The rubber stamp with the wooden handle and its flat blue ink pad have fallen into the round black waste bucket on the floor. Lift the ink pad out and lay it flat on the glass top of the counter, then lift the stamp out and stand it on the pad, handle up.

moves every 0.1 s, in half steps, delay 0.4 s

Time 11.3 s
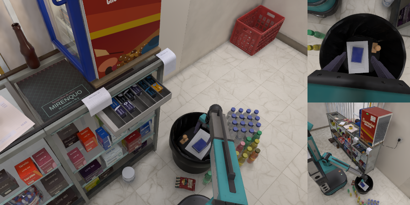C553 R590871455486598489435500576100e595790441

Re500508500
hold
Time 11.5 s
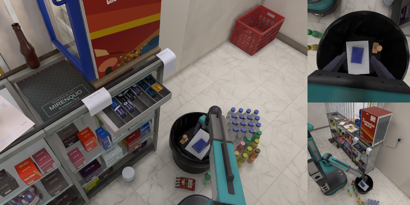C553 R590875455486598489435500576100e595794441

hold
hold
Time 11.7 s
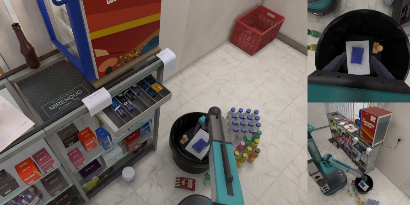C553 R590876456486598489435500576100e595796441

hold
R508520501502500498500
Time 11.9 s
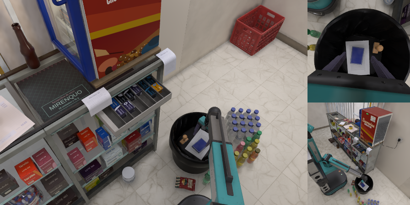C553 R590877456486598489435500576100e595797441

R516542504502500496500
R517564506505500495500
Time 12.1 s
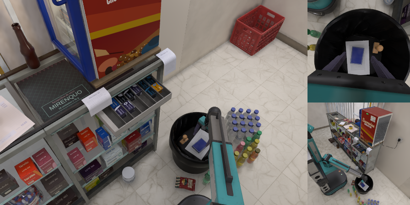C553 R590876456486598489435500576100e595797441

R513574506505500495500
R508570501502500496500
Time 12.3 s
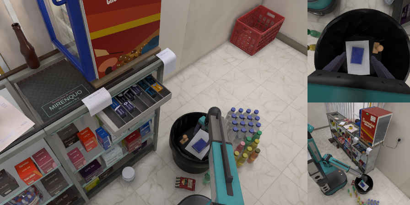C553 R590877456487598489435500576100e595797441

R504558500
R500542500
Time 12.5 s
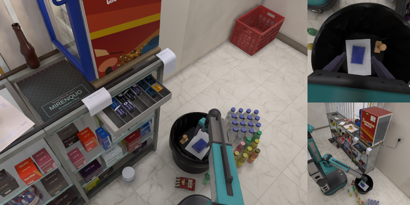C553 R592882456488599490435500576100e596801441

R500528500502500500460
R500516500502500500460
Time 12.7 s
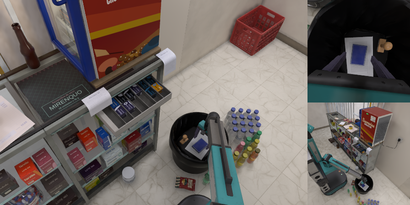C553 R593891456490599491435500576100e596808441

R500510500500500500460
hold
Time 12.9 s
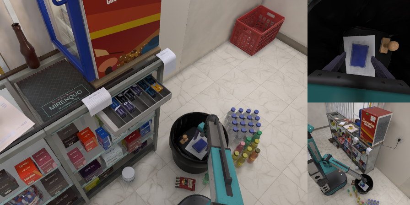C553 R594896456490599491435500576100e596813441

hold
R500498500500500500460
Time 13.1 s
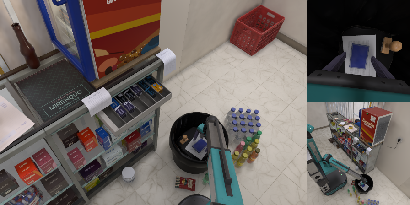C553 R594899456490599492435500576100e596816441

R500498500500500500460
R500500500500500500490
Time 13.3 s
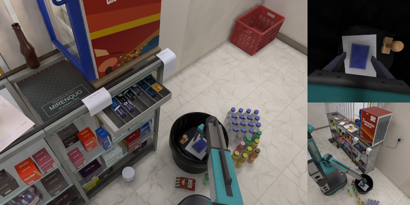C553 R594900456490599492435500576100e596817441

R500500500500500500490
R500500500500500500490
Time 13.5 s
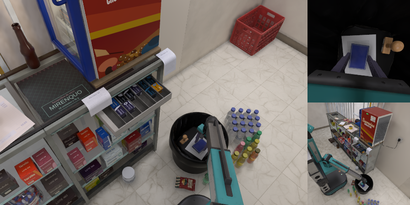C553 R593900456490599492435500576069e596817441

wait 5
R500478500
R500454500
R500426500
R500404500
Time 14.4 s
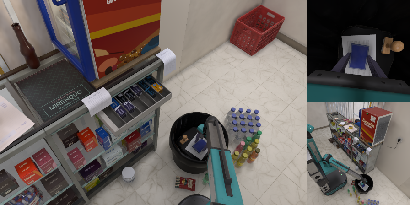C553 R593900456490599492435500576069e596817441

R496392498
R491392493
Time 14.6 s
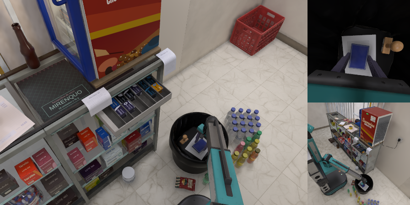C553 R593898456490599492435500576069e596816441

R483394488500502500500
R480396485502502502500
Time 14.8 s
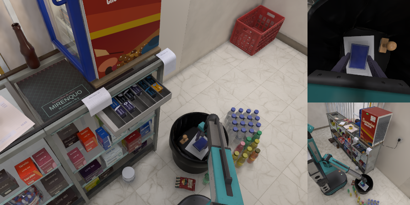C553 R594891456490599492435500576069e596809441

R476398483502502502500
R472398478502502502500
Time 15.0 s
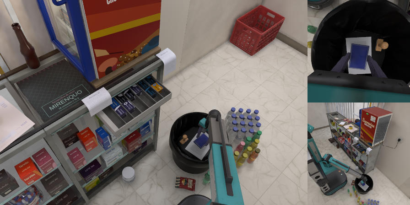C553 R593879456490599492435500576069e596799440

R468398478502504502500
R468402478
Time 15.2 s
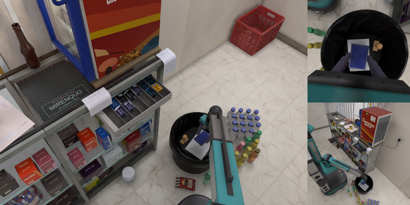C553 R592868455490599492436500577069e594788438

R474416481500502502500
R478434483502502502500
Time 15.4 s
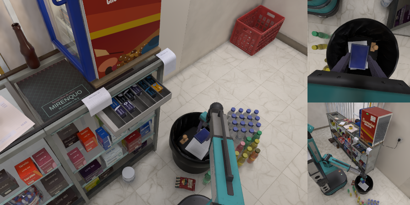C553 R589857453490599494436498577069e593779435

R487462490
hold
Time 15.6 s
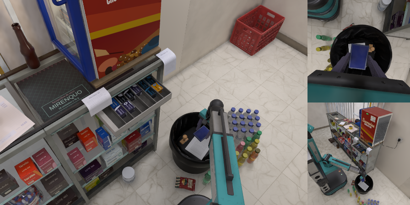C553 R586845451489599495437497578069e590769431

hold
hold
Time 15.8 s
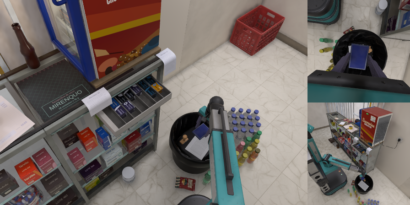C553 R583836449488599495438497578069e588761428

R489470493500502500500
R478436483502502502500
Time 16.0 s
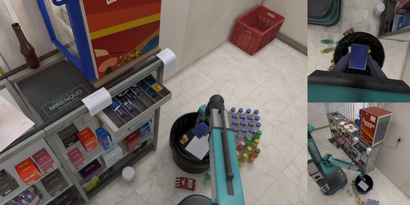C553 R581831447488599496438496579069e586756426

R471410476502502502500
R467402474502504502500
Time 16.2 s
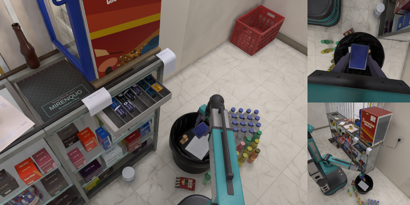C553 R581831447488599496438496579069e587756426

R463398473502504502500
R461396471501504504500
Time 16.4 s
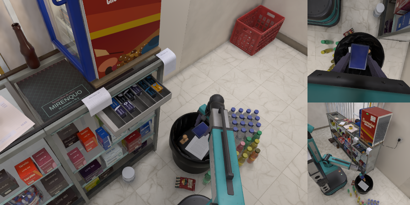C553 R581829447488599496439496579069e586755426

R463396471501504504500
R463396473501504504500
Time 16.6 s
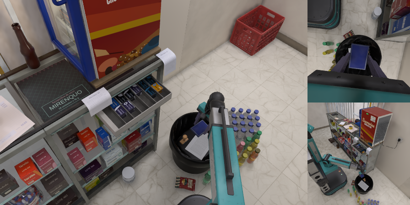C553 R578820444487599497440494579069e584747422

R461398473501502504500
R461398473501502504500
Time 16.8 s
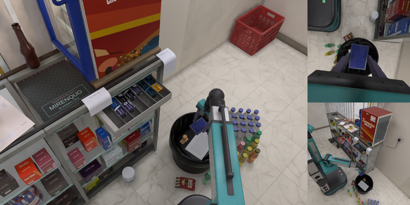C553 R574809442486599498441493580069e581737418

R461398471503504504500
R461398471503504504500
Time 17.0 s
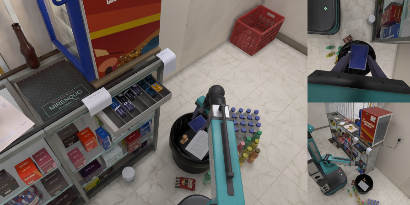C553 R570797438485599499442492581069e578728414

R459398471501504504500
R457398473501504504500
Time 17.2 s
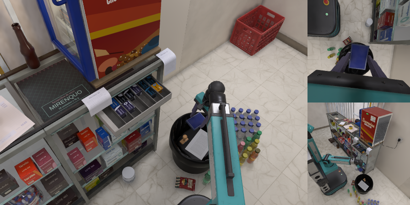C553 R565786436484599500443490582069e575719410

R455398472503504504500
R455400470503504504500
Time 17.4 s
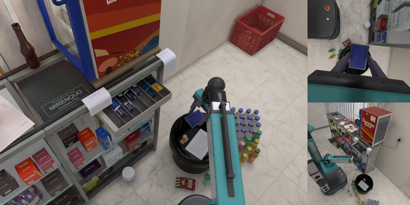C553 R561775433483598502445488582069e573710406

R452402468503504504500
R448404467503504504500
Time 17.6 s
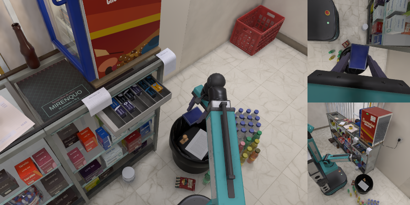C553 R557764429481598504446487583069e570701403

R442408467503504506500
R436414466503506506500
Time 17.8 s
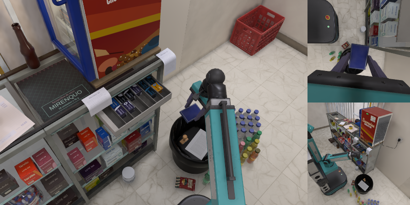C553 R552753426480598505448485584069e567693399

R426424465505506505500
R416434464505506505500
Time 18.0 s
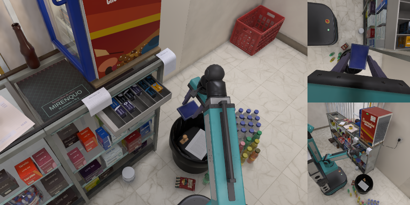C553 R547742423479598507449483584069e563684395

R408444465503508506500
R403450466503508506500
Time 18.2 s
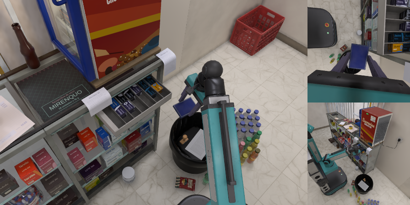C553 R541732419478597509451481585069e559676391

R401454466501508504500
R399456466500508504500
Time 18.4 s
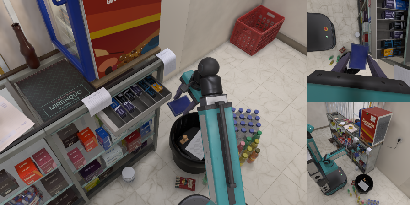C553 R534724415477597512453478586069e553670386

R399460466500506504500
R399460466500506504500
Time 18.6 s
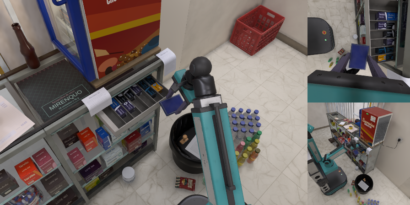C553 R524718411476596514456476587069e546665382

R399460466498508502500
R397462465498508502500
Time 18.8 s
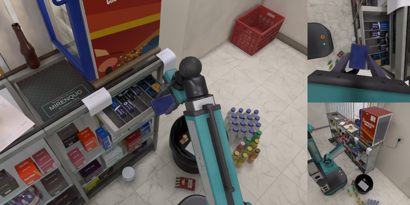C553 R513713408475596516459475588069e538661378

R397462467498508502500
R399464468496508501500
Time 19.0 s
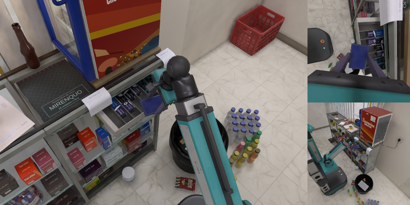C553 R503708404475595517462475589069e529657375

R397466469496508501500
R395470471496508501500
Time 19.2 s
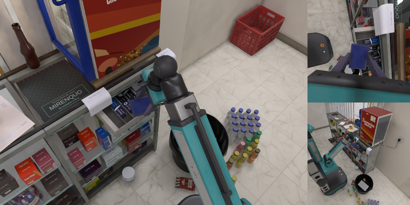C553 R492704400475595517465475590069e520653372

R393472473494508499500
R392476479494508499500
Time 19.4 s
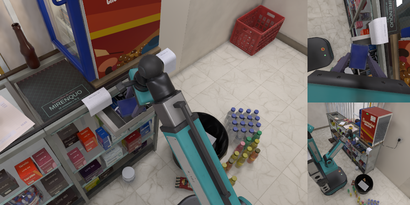C553 R481700396476596517468475591069e510649370

R391480483494510497500
R391482489492510497500
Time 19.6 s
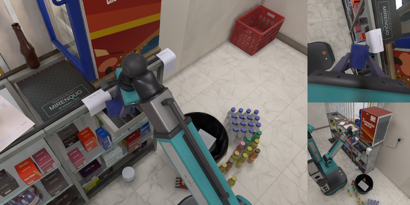C553 R470696393477596516471477593069e500645368

R389486499490510497500
R390490511490510497500
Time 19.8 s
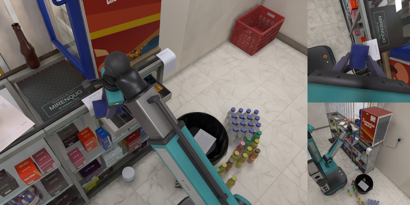C553 R458693390478596515474479594069e489642367

R392494525490510497500
R395498537488510499500
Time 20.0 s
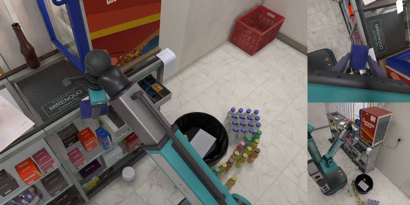C553 R447691388480597514477481595069e477639367

R402506546488510499500
R409512551488510497500
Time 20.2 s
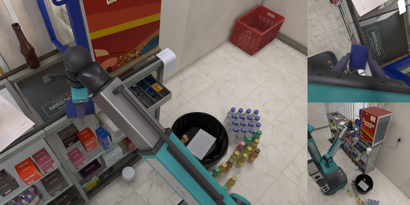C553 R435689388482598511480485597069e464636369

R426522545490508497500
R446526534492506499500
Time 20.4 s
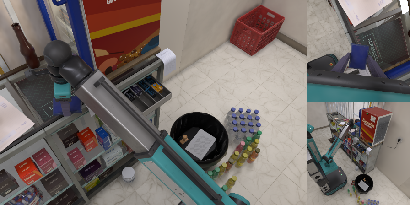C553 R423689390484598508484489598069e452634373

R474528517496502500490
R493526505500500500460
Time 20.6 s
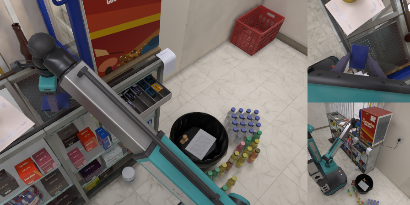C553 R412689395486599504488494599069e440633381

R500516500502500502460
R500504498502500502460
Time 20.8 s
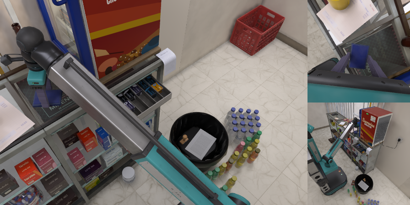C553 R404691400488599500491499600060e431634388

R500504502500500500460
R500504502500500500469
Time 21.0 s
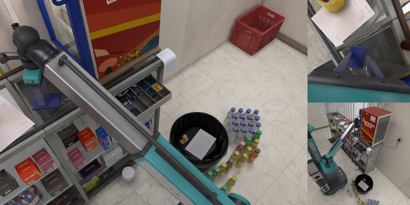C553 R400694402488599498492501600059e427637391

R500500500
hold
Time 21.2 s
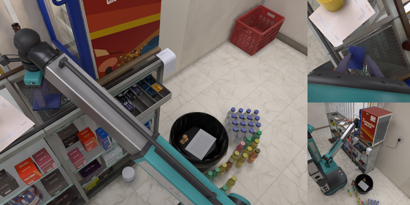C553 R400696402488599499492500600052e427638391

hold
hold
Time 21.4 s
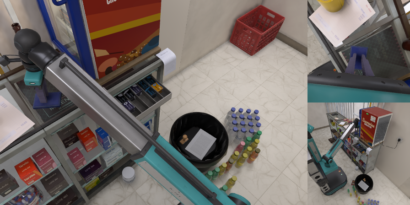C553 R400696402487599499492500600020e427638391

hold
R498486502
